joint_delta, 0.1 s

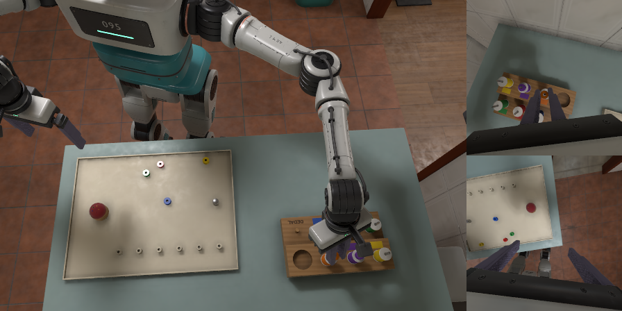R joints 110 22 -85 91 -71 102 -108, 435 -68 243, 0 0 -100, 0 -100 0, 128. L joints 106 69 -102 57 84 -77 -150, 528 669 142, 26 22 -94, 67 -74 1, 20. Torso joints 392. Base. Camera 691 455 1030, -37 -10 -92, -25 97 0

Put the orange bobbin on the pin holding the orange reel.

L494503500504500507503495
